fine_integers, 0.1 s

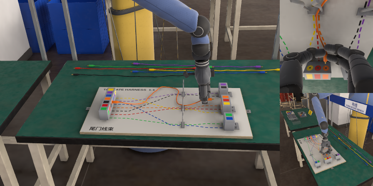R 830 -330 45, 7 7 -99, -67 74 1, 0, tips 0 -13 159, 15 4 161, -15 11 161. Base. Camera 1667 -1316 882, -68 51 -52, 62 78 -6
83041,-33003,4486,-10883,28434,655,0,0,-1340,15925,1517,353,16072,-1517,1137,16096,0,0,0

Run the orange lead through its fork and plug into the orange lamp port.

83555,-32461,4222,-11040,28927,287,0,0,110,14972,1517,-796,15319,-1517,-261,15297,-3,-6,-6
